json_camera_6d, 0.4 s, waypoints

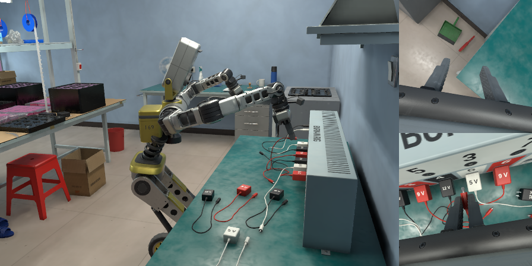R 388 14 1441, 38 91 14, -30 27 -91, 10. L 276 -185 2118, 56 76 32, 19 26 -95, 54. Base. Camera 605, -3 -96 -27
{"right": {"position": [0.388, 0.014, 1.441], "rotation": [0.873, -0.306, -0.380, -0.302, 0.272, -0.914], "gripper": 0.010}, "left": {"position": [0.276, -0.185, 2.118], "rotation": [0.808, -0.589, -0.003, 0.187, 0.261, -0.947], "gripper": 0.054}, "base": [0.000, 0.000, 0.000]}

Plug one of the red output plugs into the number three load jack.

{"right": {"position": [0.408, 0.040, 1.419], "rotation": [0.873, -0.309, -0.378, -0.301, 0.270, -0.915], "gripper": 0.000}, "left": {"position": [0.276, -0.185, 2.118], "rotation": [0.811, -0.585, 0.000, 0.189, 0.262, -0.947], "gripper": 0.054}, "base": [0.000, 0.000, 0.000]}
